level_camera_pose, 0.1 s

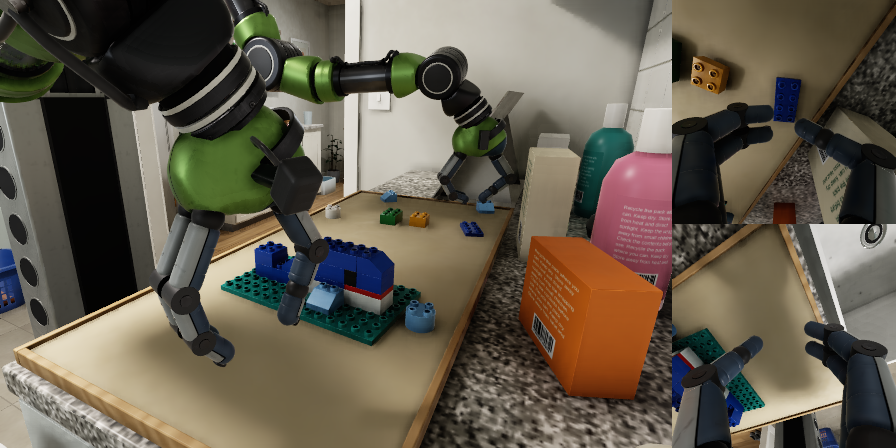R -61 156 258, 0 100 -1, -77 0 -64, 43, tips 0 -31 145, 12 29 147, -12 30 146. L 251 184 711, 1 100 1, 99 0 -12, 19, tips 0 19 129, 12 -18 131, -12 -17 131. Base. Camera 251, 0 30 95, 100 0 0
R485539314500600499423500436043t500500500i500500500m500500500 L563546428501600501599500488019t500500500i500500500m500500500 B500500500

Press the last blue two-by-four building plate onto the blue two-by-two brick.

R485539314500600499423500436044 L563549427500600500599500488019t500499499
